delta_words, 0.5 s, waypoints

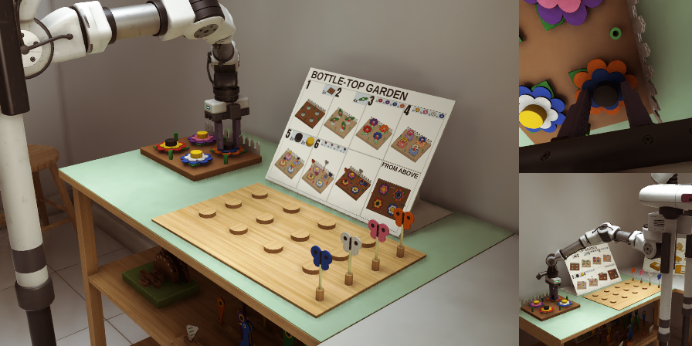R -84 550 1619, 2 100 0, 84 -1 55, 39. Base. Camera 601, 0 37 93, 100 0 0

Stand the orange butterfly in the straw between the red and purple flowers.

R right 26 up 35 near 39 ccw 1 B500500500
